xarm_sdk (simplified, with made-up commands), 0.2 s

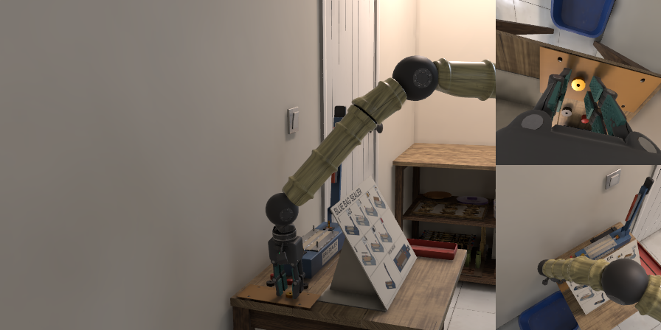R 902 -419 38, -10 -9 -99, 71 -70 -1, 35. Base. Camera 1433 1053 691, -27 -94 -19, -96 28 -3
arm.set_servo_cartesian([901.8, -418.8, 37.9, -179.5, 8.1, 45.6])
arm.set_gripper_position(269)
base.move(0.0, 0.0, 0.0)

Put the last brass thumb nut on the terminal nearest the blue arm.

arm.set_servo_cartesian([902.1, -419.2, 31.3, -179.9, 8.2, 45.5])
